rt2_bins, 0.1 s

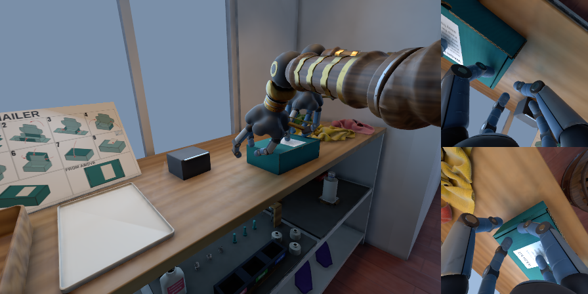R 604 -202 100, 22 -10 -97, -19 97 -15, 116, tips 0 -48 179, 24 -2 180, 0 88 171, -19 0 179. L 570 61 88, 53 -10 -84, -83 13 -54, 20, tips 0 10 179, 64 -5 177, 0 -29 179, -64 0 179. Base. Camera 86 498 305, 81 -50 -30, -54 -84 -6

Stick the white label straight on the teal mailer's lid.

0 135 128 128 128 128 128 104 128 128 128 128 128 128 128 128 128 128 128 128 128 128 128 128 128 128 229 128 128 128 128 128 128 128 128 128 128 128 128 128 128 128
